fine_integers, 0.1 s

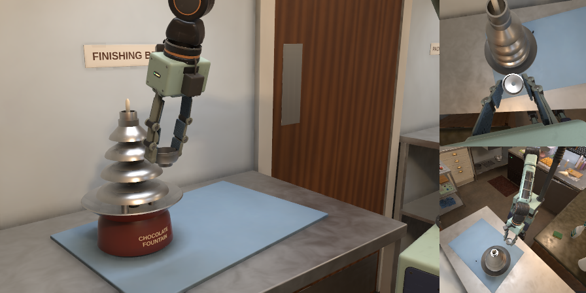R 543 196 254, 32 0 -95, 2 -100 0, 50. Base. Camera -83 669 444, 69 -69 -24, -71 -71 -1
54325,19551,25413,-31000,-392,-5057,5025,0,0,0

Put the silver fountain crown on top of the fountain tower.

56659,19621,30213,-30896,-1200,-5041,4049,-23,-19,-4
